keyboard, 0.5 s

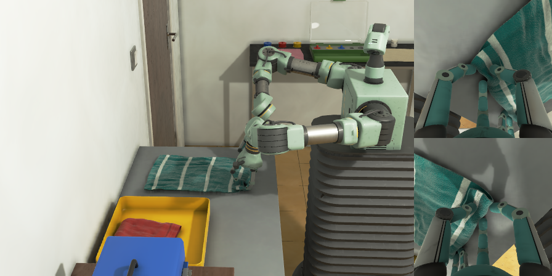R 151 1074 1923, -20 98 4, 96 21 -21, 28, tips 0 -22 147, 19 11 146, -19 11 146. L 115 1074 1752, -20 98 4, -96 -21 19, 30, tips 0 23 147, 20 -12 146, -20 -12 146. Base. Camera 1891, -1 45 89, 100 2 0

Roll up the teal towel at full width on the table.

R> a7 f1 w2 x16 thumb 0 7 0 index -6 -3 0 middle 5 -3 0 L> a7 w1 x15 thumb 0 -7 0 index -6 3 0 middle 5 3 0
